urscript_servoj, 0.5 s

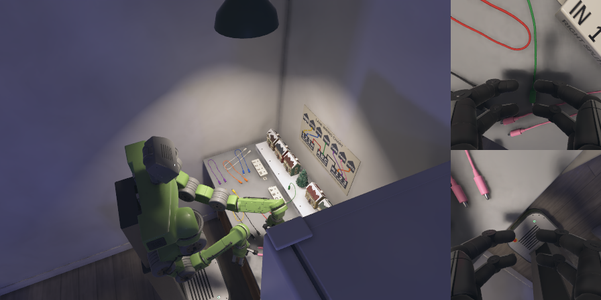R joints -3 -57 69 102 118 150 -104, 304 -188 48, 1 0 -100, -70 -71 0, 25, tips 19 -20 130, 18 20 131, -18 21 131, -18 -21 131. L joints -36 30 35 38 133 130 -62, 529 -127 52, -1 1 -100, 63 -77 -2, 18, tips 18 17 131, 18 -17 131, -18 -17 130, -18 17 131. Torso joints 693. Base. Camera 81 -814 1532, 20 67 -71, 93 -35 -7
servoj([-0.0558, -1.0002, 1.1989, 1.7880, 2.0611, 2.6117, -1.8099]) # right
rq_move(205) # right
set_thumb([0.019, -0.020, 0.130]) # right
set_index([0.018, 0.020, 0.131]) # right
set_middle([-0.018, 0.021, 0.131]) # right
set_ring([-0.018, -0.021, 0.131]) # right
servoj([-0.6269, 0.5178, 0.6115, 0.6606, 2.3150, 2.2729, -1.0809]) # left
rq_move(219) # left
set_thumb([0.018, 0.017, 0.131]) # left
set_index([0.018, -0.017, 0.131]) # left
set_middle([-0.018, -0.017, 0.130]) # left
set_ring([-0.018, 0.017, 0.131]) # left
set_torso([0.693])
set_base([0.000, 0.000, 0.0000])

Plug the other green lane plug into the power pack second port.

servoj([-0.0532, -1.0002, 1.1994, 1.7871, 2.0628, 2.6124, -1.8120]) # right
set_index([0.018, 0.021, 0.130]) # right
set_middle([-0.018, 0.020, 0.130]) # right
servoj([-0.6422, 0.5752, 0.5309, 0.6500, 2.3697, 2.1940, -1.0197]) # left
rq_move(220) # left
set_thumb([0.018, 0.016, 0.131]) # left
set_middle([-0.018, -0.017, 0.131]) # left
set_ring([-0.018, 0.018, 0.131]) # left
set_base([0.000, 0.000, -0.0001])
